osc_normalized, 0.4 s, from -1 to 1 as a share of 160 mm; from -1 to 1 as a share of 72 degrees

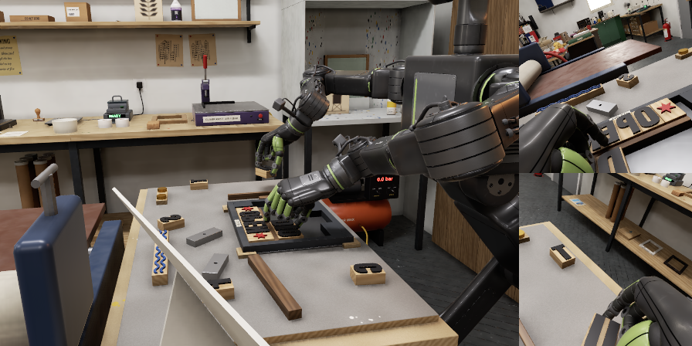R 424 -276 77, 31 15 -94, 45 -89 0, 30, tips 15 14 124, 15 75 125, 6 44 66, -10 41 58, -21 41 53. L 452 43 46, 27 -32 -91, -96 -4 -28, 35, tips 15 -12 124, 15 -80 126, 6 -44 73, -10 -41 65, -21 -39 59. Base. Camera 657 906 386, -17 -95 -26, -98 18 -2

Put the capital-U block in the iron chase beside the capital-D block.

[0.016, 0.369, 0.067, 0.000, 0.002, 0.187, 0.69, 0.000, 0.000, 0.000, 0.000, 0.000, 0.000, 0.000, 0.000, -0.009, 0.000, 0.004, -0.006, -0.003, 0.008, -0.013, -0.040, 0.004, 0.079, 0.000, 0.000, 0.000, 0.29, 0.000, 0.000, 0.000, 0.000, 0.000, 0.000, 0.000, 0.000, 0.000, 0.000, 0.000, 0.000, 0.000, 0.000, 0.000, 0.000, 0.000, 0.000]
